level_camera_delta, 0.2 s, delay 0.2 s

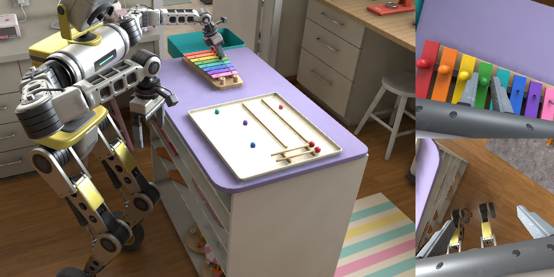R -145 701 1022, 0 100 0, -40 0 -92, 110. L 80 870 1926, 39 90 17, 40 0 -91, 23. Base. Camera 1719, 1 58 82, 100 -2 0

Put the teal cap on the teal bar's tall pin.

R500500500 L496481423496500508500 B500500500
